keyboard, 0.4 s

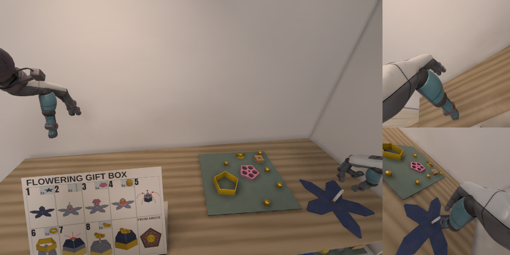R 628 532 410, 0 100 0, -36 0 93, 11, tips 21 36 153, 23 80 155, 9 54 92. L -435 283 473, 0 100 0, 11 0 -99, 119, tips 22 14 152, 30 -130 154, 6 -130 154. Base. Head -6 33. Camera 1480, 0 55 84, 100 0 0

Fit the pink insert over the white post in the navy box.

R> r4
